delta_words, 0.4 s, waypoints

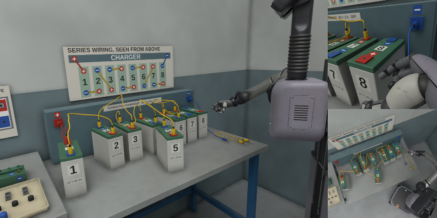R 308 341 1368, -63 55 -55, -70 -9 71, 28, tips 12 12 105, 13 67 105, 5 36 62, -8 34 55. Base. Camera 503, -1 22 97, 100 4 0

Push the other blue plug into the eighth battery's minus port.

R right 17 down 32 near 31 tipaway 11 ccw 33 tipright 1t500500500i499499500m500500500r500500500 B500500500
